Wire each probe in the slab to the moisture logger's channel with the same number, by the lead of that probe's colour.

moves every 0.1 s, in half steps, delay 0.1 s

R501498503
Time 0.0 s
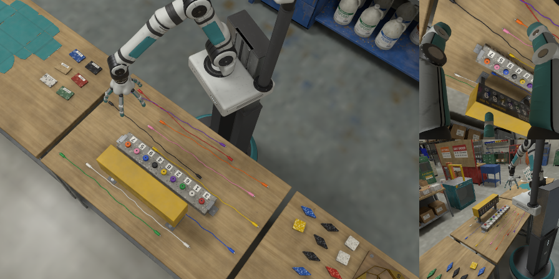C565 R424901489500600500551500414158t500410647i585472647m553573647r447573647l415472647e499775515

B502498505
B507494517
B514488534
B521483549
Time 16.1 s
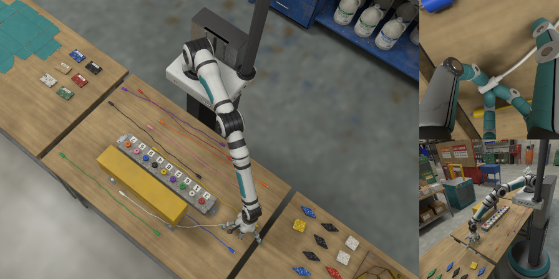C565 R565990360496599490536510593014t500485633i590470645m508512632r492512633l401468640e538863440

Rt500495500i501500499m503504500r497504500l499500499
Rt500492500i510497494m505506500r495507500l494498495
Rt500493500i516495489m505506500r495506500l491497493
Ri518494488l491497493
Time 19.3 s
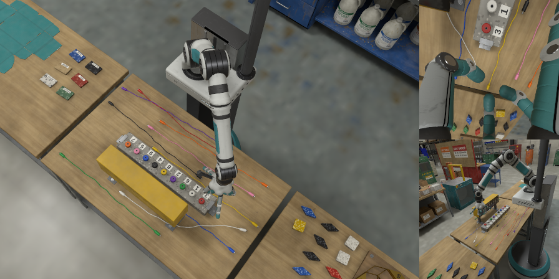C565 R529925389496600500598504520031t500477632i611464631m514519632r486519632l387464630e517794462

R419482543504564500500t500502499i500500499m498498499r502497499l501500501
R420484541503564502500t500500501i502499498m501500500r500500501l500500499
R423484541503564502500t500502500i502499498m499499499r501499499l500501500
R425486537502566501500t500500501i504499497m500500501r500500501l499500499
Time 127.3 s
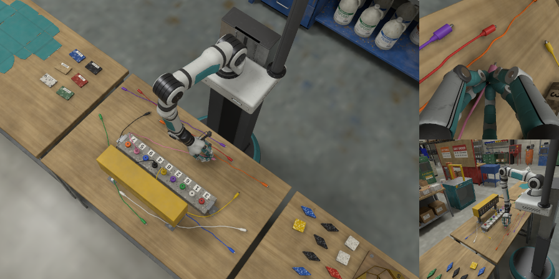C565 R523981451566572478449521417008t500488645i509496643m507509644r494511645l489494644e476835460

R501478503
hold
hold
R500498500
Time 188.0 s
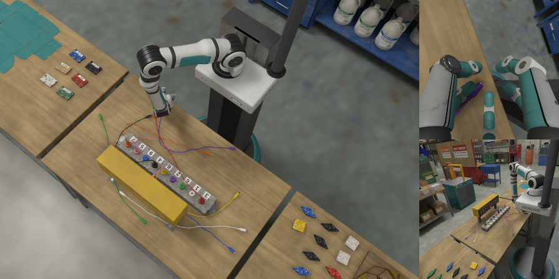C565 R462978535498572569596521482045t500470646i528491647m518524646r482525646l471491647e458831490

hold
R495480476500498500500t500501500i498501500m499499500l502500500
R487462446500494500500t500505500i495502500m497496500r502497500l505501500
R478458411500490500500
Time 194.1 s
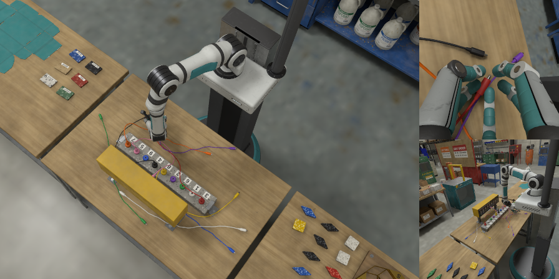C565 R452979501486572568597522496028t500478647i521493647m513518647r488518647l480493647e471832467

Rr500497499
R508500502500502500500
R524500503500504500500r499497499
R540502503500506500500l501503498
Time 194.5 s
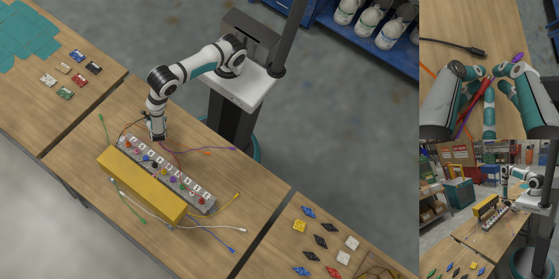C565 R452979501487572568597522496027t500478647i521493647m513518647r488517647l480493647e471832467

R545502503500508500500
R546502504500508500500r499497499
R546502504500508500500
R546504504500508500500r498497499l500504499
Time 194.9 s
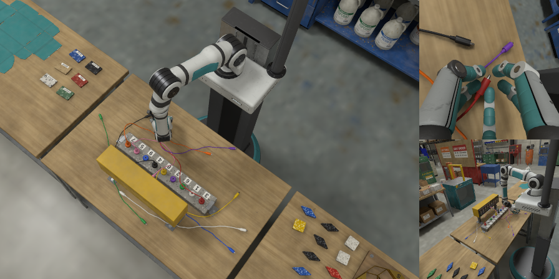C565 R461979501490572569597522491028t500478647i521493647m513518647r488517647l480493646e473833464

R545504503498508499500
R545502503498508499500l500504500
R545502503500508500500r499497499
R537506503500506500500
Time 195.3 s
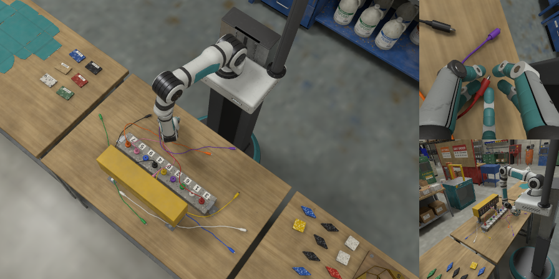C565 R471980502494572569596522485028t500478647i521493647m513518647r487518647l479493646e476833461

R521514503
R506520501r500497499
R501524503
R501520503t500497500i503499500m502502500r498499499l499502499
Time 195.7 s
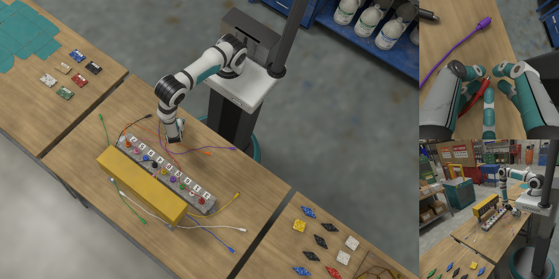C565 R476983502496572569596522483029t500478647i521493647m513518647r486518647l478493647e478836458

R500506504t500494500i506498500m504505500r496503499l495501499
R500496504t500491500i509497500m506508500r493507499l490499499
Rt500492500i508497500r492508499l488498499
R501496503r495507500l491497500
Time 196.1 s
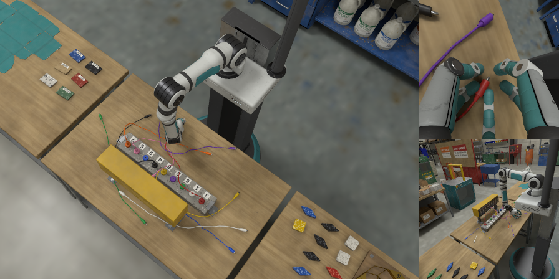C565 R476985502496572569596522483038t500472647i526492647m516522647r484521646l475494646e478838458

Rr497505501l495497501
Ri501500500r498504502
Rr499503502l498498502
R501498503
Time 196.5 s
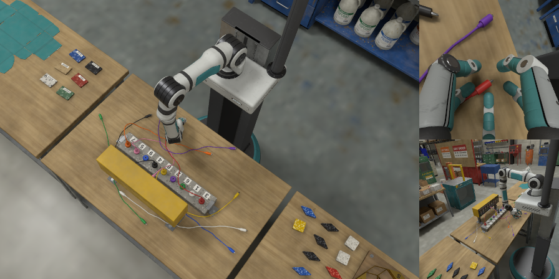C565 R476985502496572569596522482049t500467647i531490647m519526647r480526645l469491645e478838458

R501490503
R501482503r499502502
R499474502r500500501l501500500
R499472495500502500500t500503500i497501500m498498500r502497500l503501500
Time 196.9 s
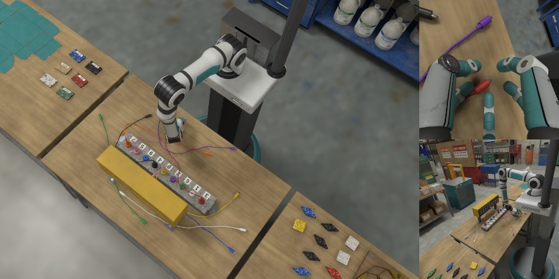C565 R476983502496572569596522482051t500467647i531490647m519526647r479528647l467490647e478836458

R498482480501504498500t500507500i494502500m496495500r504494499l506502500
R496492463501506498500t500505500i491503500m497496500r504494499l509503500
R495498458501508498500t500505500i495502500m497496500r504495499l505502500
R495498458500508500500t500505500i495502500m497496500r503496500l506502500
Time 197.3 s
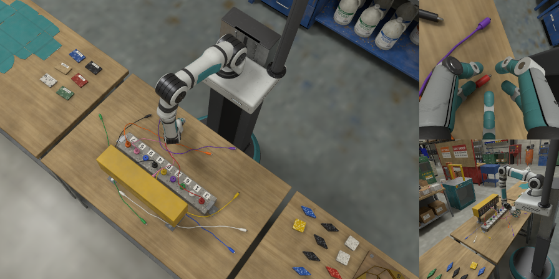C565 R476979498498572569596522480041t500473647i526492647m516523647r483524647l472491647e480832458

R497496459500506500500i497501500m497496500r503496500l505501500
R497496466500506500500t500501499i498500499m499498499r501499499l502501499
R498498483t500505498i493502497m496494497r504495497l507502497
R500500496t500501500i499500500m499499500r501498500l501500500
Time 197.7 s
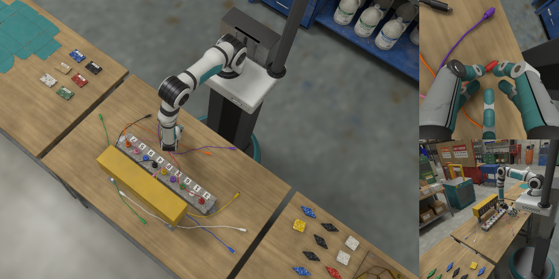C565 R475978489502572570594522475031t500477647i521493647m514519647r486520647l478493647e482832455

Ri501500501m500500501
hold
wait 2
R498500503
R497500505
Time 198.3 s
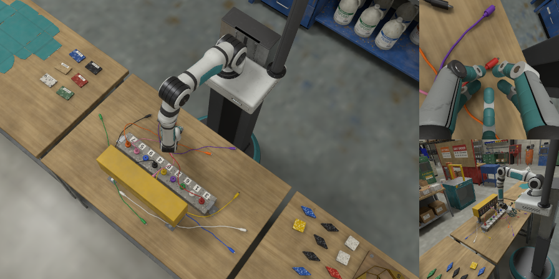C565 R475979488502572570594522475028t500478646i521493647m513518647r487518646l479493647e482833455

hold
hold
hold
R503500515498512499500t500497500i503499500m502502500r499502500l497499500
